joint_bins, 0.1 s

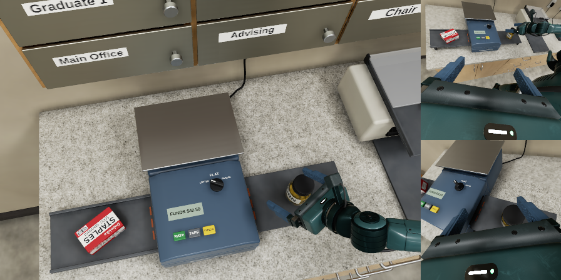R joints 81 119 -103 142 -156 41 70, 346 -451 168, 77 -21 -60, -26 -97 1, 110. L joints 69 37 -25 136 -84 89 26, 320 55 392, 25 -76 -60, -93 -37 8, 110. Torso joints 489. Camera 347 -107 999, 24 -37 -90, -83 -56 1

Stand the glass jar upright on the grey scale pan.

130 135 122 124 129 118 121 254 127 128 128 129 127 128 128 255 129
